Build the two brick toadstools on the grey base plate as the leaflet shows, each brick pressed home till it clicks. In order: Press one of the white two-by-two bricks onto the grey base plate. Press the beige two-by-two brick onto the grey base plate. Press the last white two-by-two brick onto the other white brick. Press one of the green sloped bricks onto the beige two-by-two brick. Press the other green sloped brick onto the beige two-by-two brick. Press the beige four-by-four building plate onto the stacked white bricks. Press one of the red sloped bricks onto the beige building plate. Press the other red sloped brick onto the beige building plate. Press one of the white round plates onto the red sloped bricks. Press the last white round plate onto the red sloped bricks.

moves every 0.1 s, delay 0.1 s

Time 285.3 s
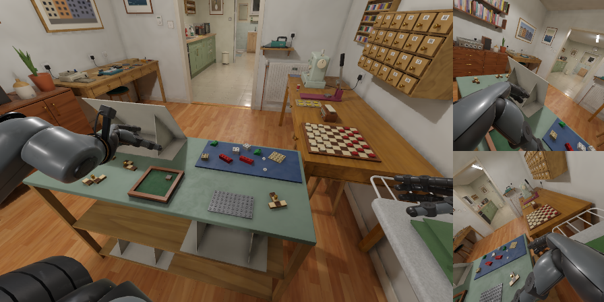C538 R592572308422547542557524578096t517487622i529606624m506607625r482607621e618579186 L443570357554556563576500435096t517513622i529394624m506393625r482393621e386580246

hold
R500498500 L500498500
R500492500e500492500 L500492500e500492500
R500485500e500484500 L500485500e500484499
R500479500e500479500 L500479500e500479500
R500475499e501477501 L500475499e499478502
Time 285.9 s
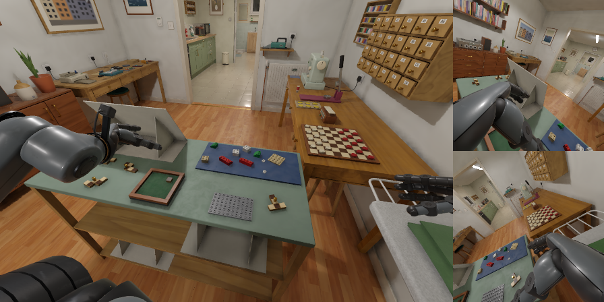C538 R592571308422547542557524578096t517487622i529606624m506607625r482607621e618580186 L443569357554556563576500435096t517513622i529394624m506393625r482393621e386581246

R500475500e501478501 L500475500e499479503
R500478500e500480501 L500478500e500480501
R500479500e500479500 L500478500e500479500
R500480500e500479500 L500480500e500479499
R500480500e500479500 L500480500e500480500
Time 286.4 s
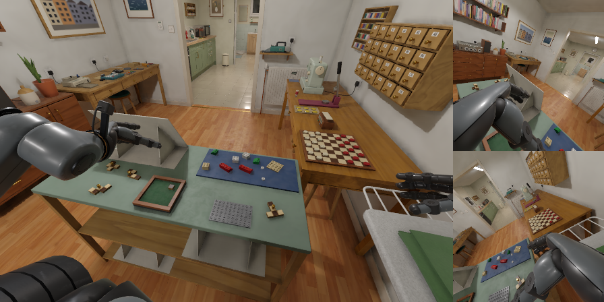C538 R592570307422547542557524578096t517487622i529606624m506607625r482607621e619579186 L443568357554556563576500435096t517513622i529394624m506393625r482393621e385581247

R500479500e500480500 L500480500e500480500
R500480500e500480500 L500480500e500480500
R499481500e500481500 L500481500e500480500
R500484500e499482499 L500484500e501482498
R500490500e498487498 L500490500e502486496
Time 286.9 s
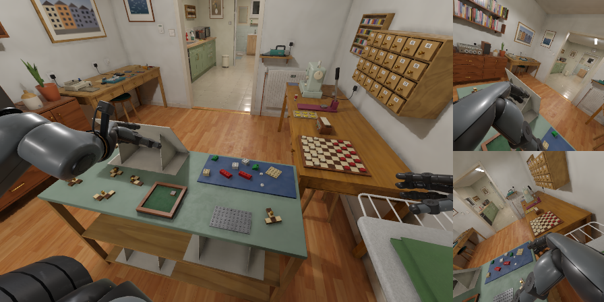C538 R592570308422547542557524578096t517487622i529606624m506607625r482607621e619579186 L443568357554556563576500435096t517513622i529394624m506393625r482393621e385581247

hold
hold
hold
hold
hold
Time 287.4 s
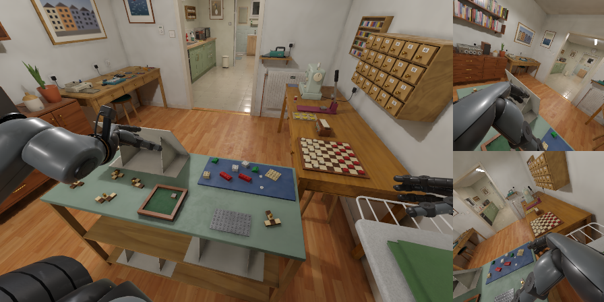C538 R592572308422547542557524578096t517487622i529606624m506607625r482607621e618579186 L443570357554556563576500435096t517513622i529394624m506393625r482393621e386581246

B500500497
B500500485
B500500467
R501500499 B500500450
R502500498 L502499500 B500500439
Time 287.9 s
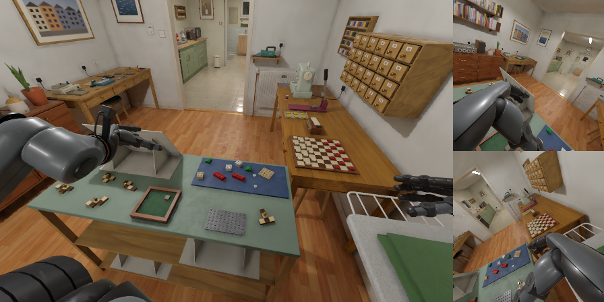C538 R592572307422547542557524578096t517487622i529606624m506607625r482607621e619579188 L443570357554556563576500435096t517513622i529394623m506393625r482393621e386581244

R502500498 L503499500 B500500434
B500500434
B500500439
B500500448
L499500500 B500500462
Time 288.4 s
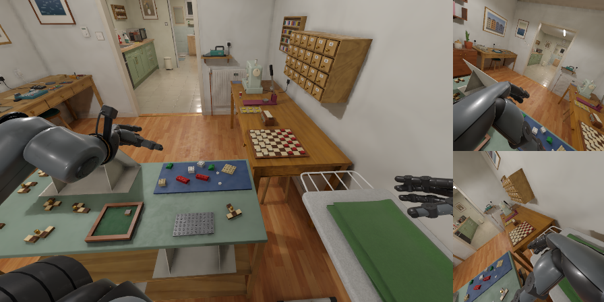C538 R592572307422547542557524578096t517487622i529606624m506607625r482607621e619579188 L443570357554556563576500435096t517513622i529394623m506393625r482393621e385580245

R499500501 L498500500 B500500480
hold
R498499501 L498500500
hold
hold
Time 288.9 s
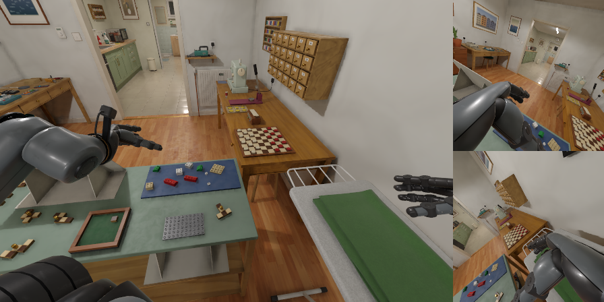C538 R592572307422547542557524578096t517487622i529606624m506607625r482607621e618579186 L443570357554556563576500435096t517513622i529394623m506393625r482393621e386581246

hold
R501500500 L500500499
hold
hold
hold
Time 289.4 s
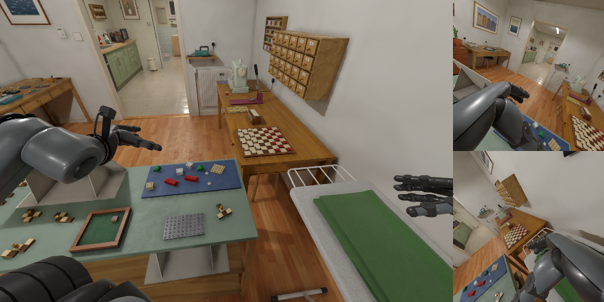C538 R592572307422547542557524578096t517487622i529606624m506607625r482607621e618579186 L443570357554556563576500435096t517513622i529394623m506393625r482393621e386581246

hold
Lm500501500
Lm500515500r501508501
Lm500547486r503537497
Li500501500m500556466r505563472
Lm500544454r504556453
Lm500520464r502530451
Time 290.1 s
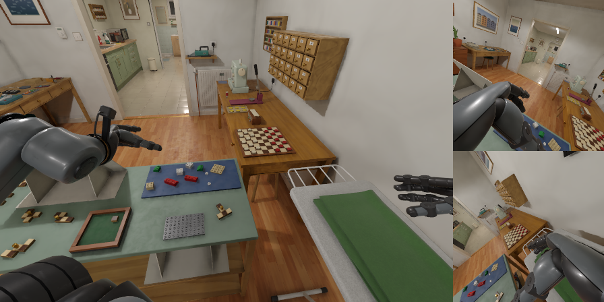C538 R592572307422547542557524578096t517487622i529606624m506607625r482607621e618579186 L443570357554556563576500435081t517513622i529394624m506437612r485431617e386581246

hold
Lm500501494r500500489
Lm500500498r500499496
hold
L500500500500500499500
L501500501499500497500
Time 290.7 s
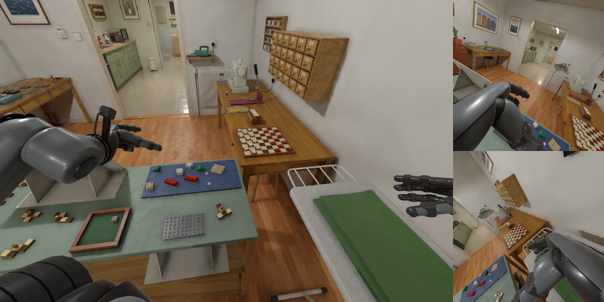C538 R592572307422547542557524578096t517487622i529606624m506607625r482607621e618579186 L443570357554556563576500435071t517513622i529395624m506456575r487460567e386581246

L502500502498501496500
L503500503498501494500
L504501503497501492500e499499503
L504501504497502490500e499497503
L505500505496502488500e499498505
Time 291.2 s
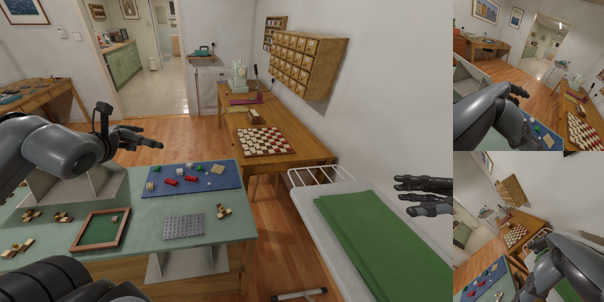C538 R592572307422547542557524578096t517487622i529606624m506607625r482607621e618579186 L444570358560553560574491434071t517513622i529395624m506456575r487459567e386581248

L506499506495501486500e498499507
L506497507495501485500e499500509
L506496507494502483500e499501508
L505495508493502481500e499500509
L505494510493501479500e499499510
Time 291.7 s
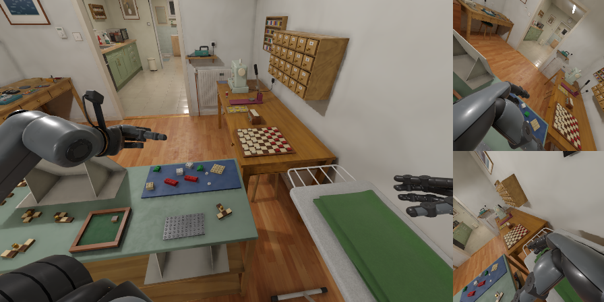C538 R592572307422547542557524578096t517487622i529606624m506607625r482607621e618579186 L448569361574540554566465434071t517513622i529395624m506456575r487459567e385581251

L504492511492500477500e499499511
L502489513491500476500e499499512
L500488515491499474500e499498511
L498486517491498472500e500498512
L495484518489498471500e500498514
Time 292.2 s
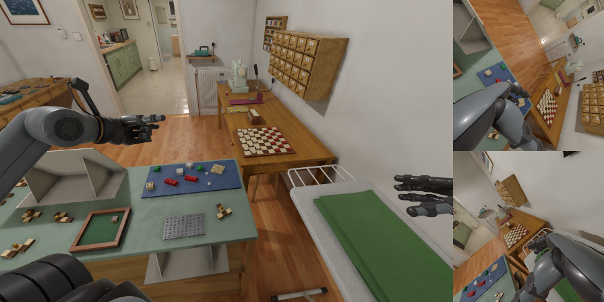C538 R592572307422547542557524578096t517487622i529606624m506607625r482607621e618579186 L450563368586511549542430442071t517513622i529395624m506456575r487459567e385579258

L491482521489498470500e500497515
L486481524489496469500e500497514
L481480527487495468500e500497515
L476480530487494466500e501496516
L471480532487493465500e501495516
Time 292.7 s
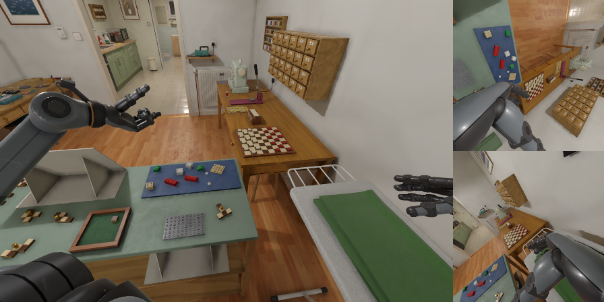C538 R592571307422547542557524578096t517487622i529606624m506607625r482607621e618579186 L444551380579474556496407462071t517513622i529395624m506456575r487459567e384578266

L464481534486491464500e501495516
L457482536486490464500e502496516
L450484537486489463500e502493516
L444487537486488462500e502492516
L437490535487487461500e502492516
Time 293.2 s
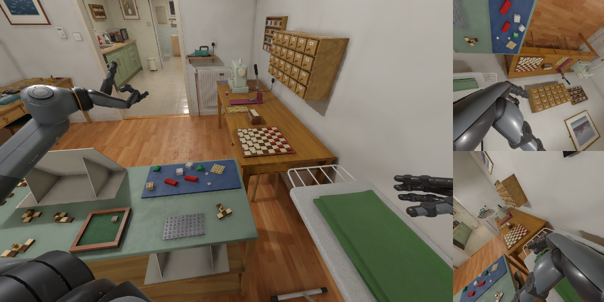C538 R592572307422547542557524578096t517487622i529606624m506607625r482607621e618579186 L421540400540450577440422481071t517513622i529395624m506456575r487459567e385574275

L430492533488486460500e503493515
L425495530489485459500e503491515
L425497526490484458500e503490515
L446498523492484460500e504495513
L484501520493485467500e504503509
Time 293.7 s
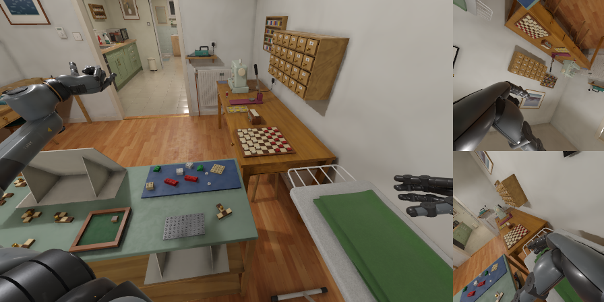C538 R592572307422547542557524578096t517487622i529606624m506607625r482607621e618579186 L381537418481461590406480472071t517513622i529395624m506456575r487459567e387569284

L515506517492487474500e504509504
L530511513489490477500
L536517509487492478500
L540521505485492478500e505509507
L543523501483493480500e505506508
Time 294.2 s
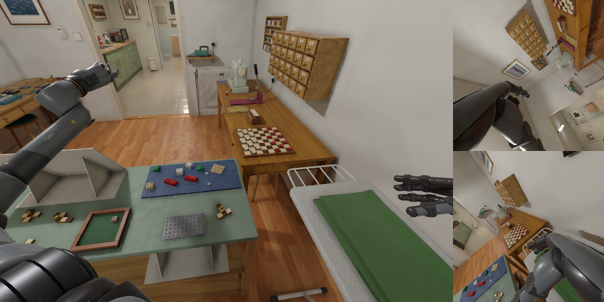C538 R592572307422547542557524578096t517487622i529606624m506607625r482607621e618579186 L384542427449496586415521451071t517513622i529395624m506456575r487459567e389571288

L546517497482493483500
L544505493483490486500e503483514
L539491489486485488500e503472516
L532488487488481491500e505464519
L522493490487481495500e509467521
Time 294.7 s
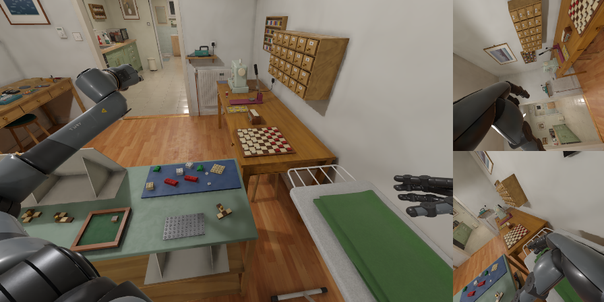C538 R592572307422547542557524578096t517487622i529606624m506607625r482607621e618579186 L406549424439538570435527429071t517513622i529395624m506456575r487459567e391567295

L504503496485483500500e512477522
L476522503485480504500e512491520
L451543507487477507500e512507517
L442554505488476510500e512515516
L447552501489477512500
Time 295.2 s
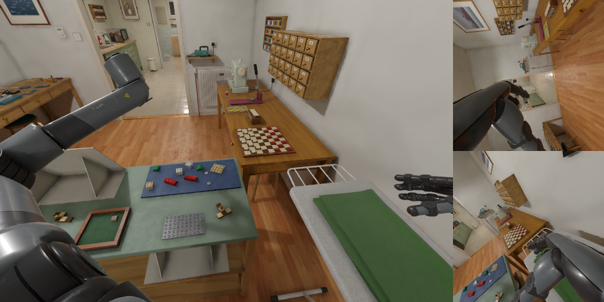C537 R592571308422547542557524578096t517487622i529606624m506607625r482607621e618579186 L400556422418549531468506405071t517513622i529395623m506456575r487459567e397558305

L456546496490478515500
L465536493491480517500
L473526492492482519500e517511516
L479517492493483521500e519508517
L484507492494485522500e519506516
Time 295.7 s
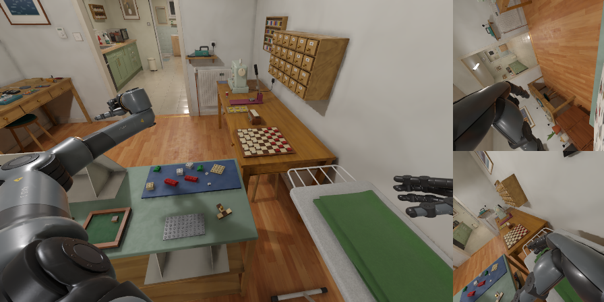C538 R592572307422547542557524578096t517487622i529606624m506607625r482607621e618579186 L377578418404525486510486402071t517513622i529395623m506456575r487459567e406566314

L491497492496486523500e520504516
L497487493498487524500e521502515
L503478494499489525500e521503516
L508471494501490525500e520501515
L509468495507491521500e519495513
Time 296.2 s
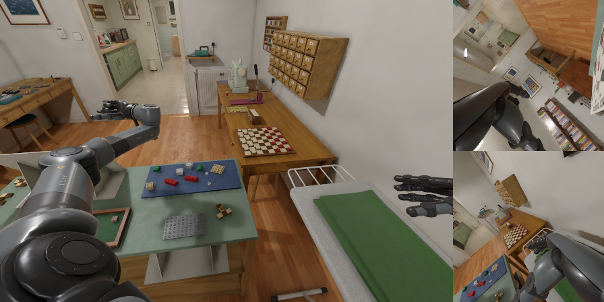C538 R592572307422547542557524578096t517487622i529606624m506607625r482607621e618579186 L373573413410482460542492409071t517513622i529395623m506456575r487459567e417568323

L498473494518492508500e516488511
L484484492528494493500e509483507
L477493492532496485500e503482503
L476497492532496484500e500483500
L478499492532495485500e499485500
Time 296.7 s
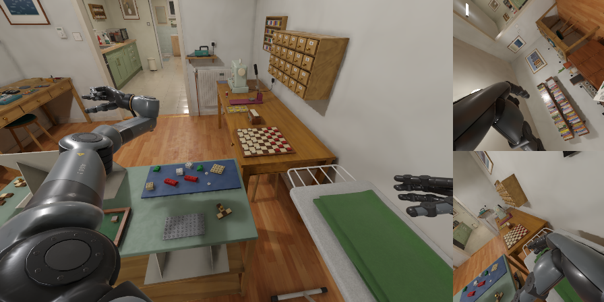C538 R592572307422547542557524578096t517487622i529606624m506607625r482607621e618579186 L370562408419496442555526421071t517513622i529395623m506456575r487459567e423561328

L482500492531494487500e497485500
L484500492530492488500e498484501
L486499493529492489500e498485499
L487498493528491490500e498487498
L488499493526490490500e499488498
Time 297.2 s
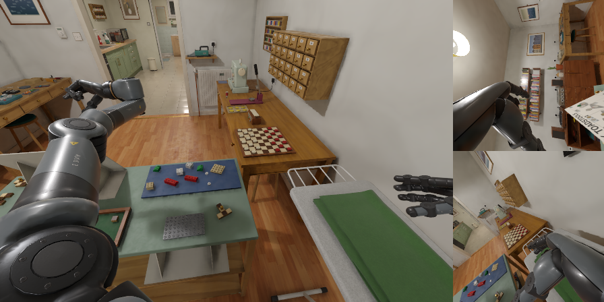C538 R592572307422547542557525578096t517487622i529606624m506607625r482607621e618579186 L360564404431548446572549452071t517513622i529395623m506456575r487459567e423553328

L489499493524490491500e499488499
L491499494522490492500e499489499
L492500494520490493500e499490499
L493499494519490494500e498491499
L494499495517490495500e499492497
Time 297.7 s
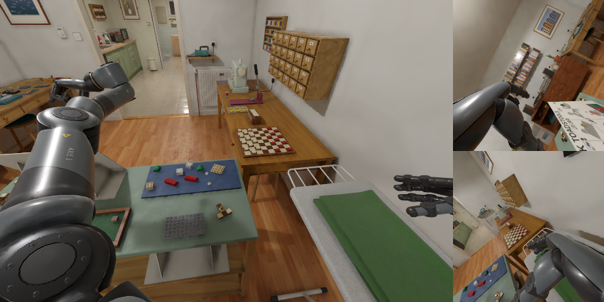C538 R592572307422547542557524578096t517487622i529606624m506607625r482607621e618579186 L355565401450579464586550490071t517513622i529395623m506456575r487459567e422547327

L495499495515491495500
L495499496514492495500
L495500496512492496500
L497500496510493497500e499495500
L498500497508494497500e499493497
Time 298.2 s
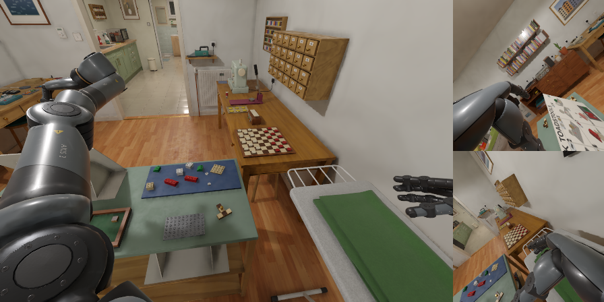C538 R592572307422547542557524578096t517487622i529606624m506607625r482607621e618579186 L352565399463591481589541518071t517513622i529395623m506456575r487459567e421545326

L498499497506495498500
L499499498505497498500
L499500499503498499500
hold
hold
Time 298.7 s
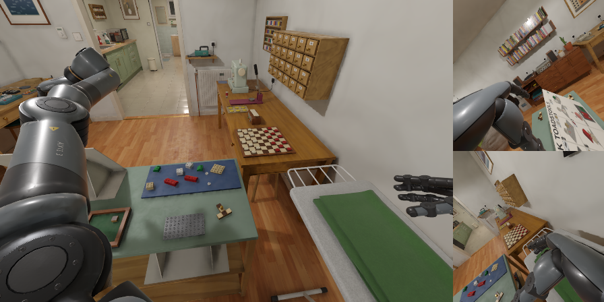C538 R592572308422547542557524578096t517487622i529606624m506607625r482607621e618579186 L351565398467594489589534530071t517513622i529395623m506456575r487459567e421542325

L500500500500500500500
hold
hold
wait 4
L506506501501503498500t500496501i499509501
L512512503502507496500t500491502i499514502
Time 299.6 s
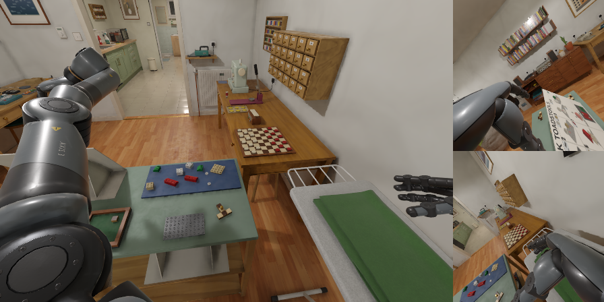C538 R592572307422547542557524578096t517487622i529606624m506607625r482607621e618579186 L351565398468594489589534530071t517513622i529395623m506456575r487459567e421542326

L518518503504510495500t500489501i499516501
L524524504504513493500t500488500i499513500
L529528506504515491500t500488500i499511500
L531529507505516491500t500488500i499510500
L530530507505516491500t500487500i500505500
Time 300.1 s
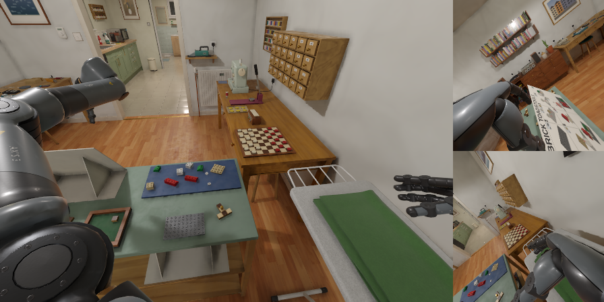C537 R592572308422547542557524578096t517487622i529606624m506607625r482607621e618579186 L363576401476597500596524513046t517498623i527415625m506456575r487459567e407537313

L529530507504516491500t500495500i500504500
L529530508504516491500t500497500
L529531508505516491500t500498500
L529530507505516491500
L529530507505516491500t500499500i500503500
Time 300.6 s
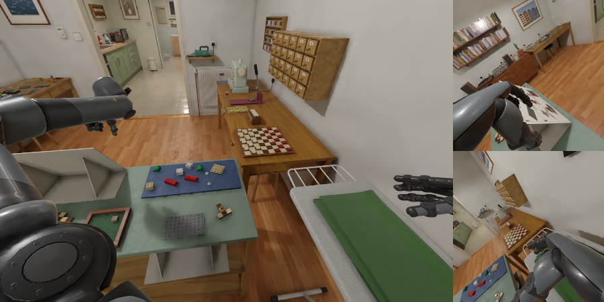C538 R592572307422547542557524578096t517487622i529606624m506607625r482607621e618579186 L379593406494599514598509484032t517488624i526422625m506456575r487459567e401535305

L529530508505516491500t500494500i499508499m500500498r500500498
L528531508505516491500t500499500i500499500m500500499r500501500
L528531508505516491500i500497500
L529531508505516491500m500500501r500500501
L528531508505516491500
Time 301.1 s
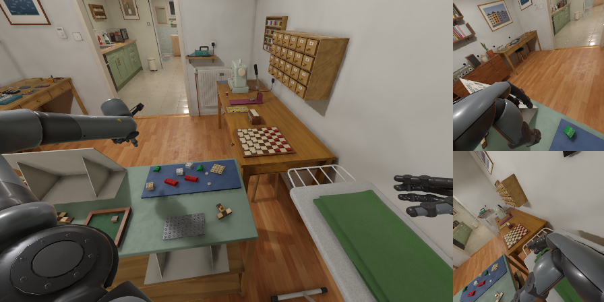C538 R592572307422547542557524578096t517487622i529606624m506607625r482607621e618579186 L396610411515597521589496455028t517484624i526424625m506456574r487460566e399536303

L528531509505516491500
L528531509505516491500
L528531509505516492500e507510513
L527531509505516492500
L528531510506516491500
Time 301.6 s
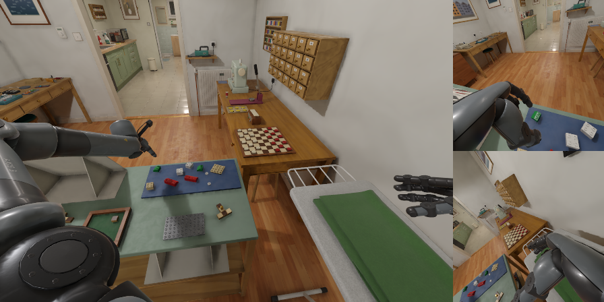C538 R592572307422547542557524578096t517487622i529606624m506607625r482607621e618579186 L413627416537591521570488430030t517485623i526422625m506456575r487460567e401540308

L526534509505516491500
L524534509505516492500
L520533508505514493500
L517531507504512494500
L513524506503507497500
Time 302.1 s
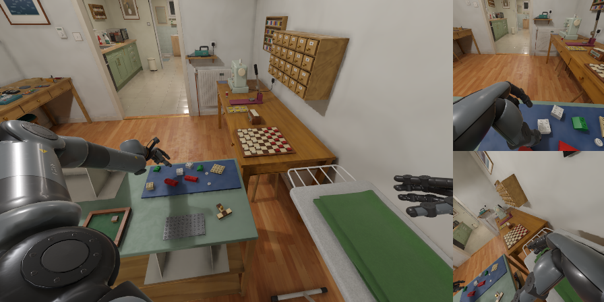C538 R592572307422547542557524578096t517487622i529606624m506607625r482607621e618579186 L428645420556582515544486411030t517485623i526422625m506456575r487460567e408551317

L508518503
L502510501
hold
hold
hold
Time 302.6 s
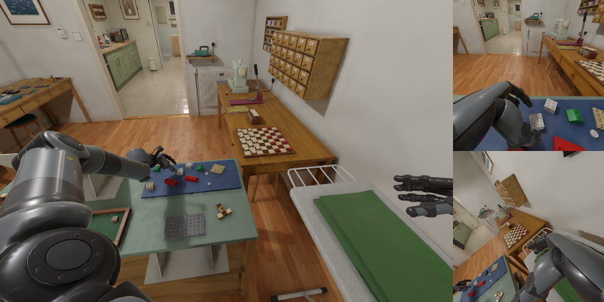C538 R592572307422547542557524578096t517487622i529606624m506607625r482607621e618579186 L432653421559580513538487408030t517485623i526422625m506456575r487460567e413558321

hold
L500500500
L502506503
L506516507
L509523508500499500500
L508524507
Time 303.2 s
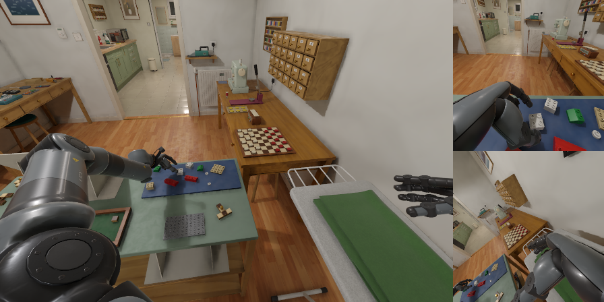C537 R592572308422547542557524578096t517487622i529606624m506607625r482607621e618579186 L433656423559580513538487408030t517485623i526422625m506456575r487460567e415562323

L505517504
L502507501
hold
hold
Lt500494500i500505500
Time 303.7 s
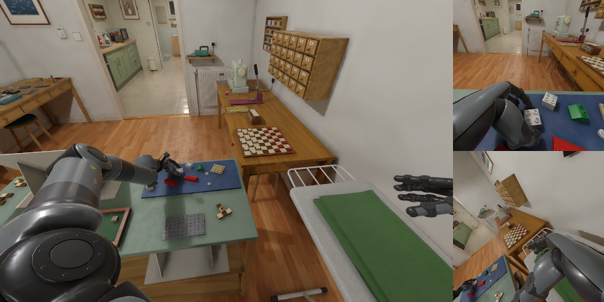C538 R592572307422547542557524578096t517487622i529606624m506607625r482607621e618579186 L435663424559580514539487409030t517485623i526422625m506456575r487460567e419568324

hold
hold
Lt500496500i500505500
Lt500496500i500505500
Li500505500
